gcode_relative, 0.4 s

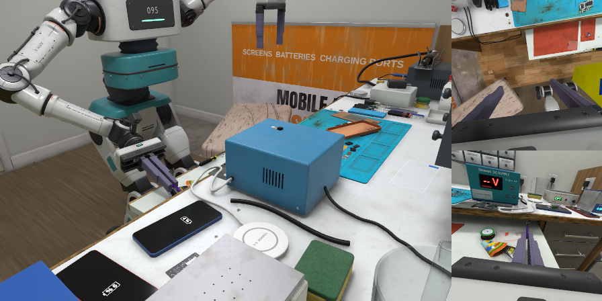R 572 -343 44, 95 -13 -27, -14 -99 0, 6. L 445 307 309, 0 0 -100, 0 -100 0, 128. Camera 1118 -774 449, -58 69 -42, 77 63 -3

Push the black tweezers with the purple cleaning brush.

T1 G91 G1 X-70.2 Y-4.0 Z-11.4 A-0.7 B-4.8 C-2.8 S0.0
